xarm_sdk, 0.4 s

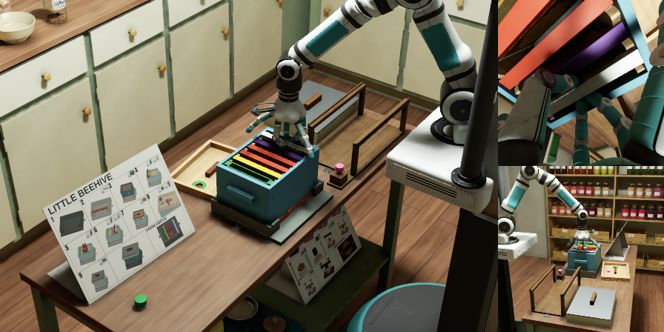R 491 209 164, 0 2 -100, -1 -100 -2, 17, tips 0 -20 146, 111 -36 129, 8 13 144, -8 13 143, -112 -36 129. Base. Camera -604 1850 1488, 49 -65 -58, -80 -60 0
arm.set_servo_cartesian([491.2, 208.8, 164.4, -178.8, 0.0, -0.6])
arm.set_gripper_position(94)
arm.move_thumb(0.0, -20.0, 145.6)
arm.move_index(111.4, -36.1, 129.5)
arm.move_middle(8.4, 12.6, 143.6)
arm.move_ring(-7.8, 12.9, 143.5)
arm.move_little(-111.6, -36.3, 129.2)
base.move(0.0, 0.0, 0.0)

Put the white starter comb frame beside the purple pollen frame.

arm.set_servo_cartesian([491.6, 209.4, 169.6, -178.7, 0.0, -0.6])
arm.set_gripper_position(135)
arm.move_thumb(0.0, -19.7, 145.3)
arm.move_index(111.3, -36.1, 129.4)
arm.move_middle(11.6, 16.8, 145.0)
arm.move_ring(-11.9, 17.2, 144.8)
arm.move_little(-111.0, -36.2, 129.7)
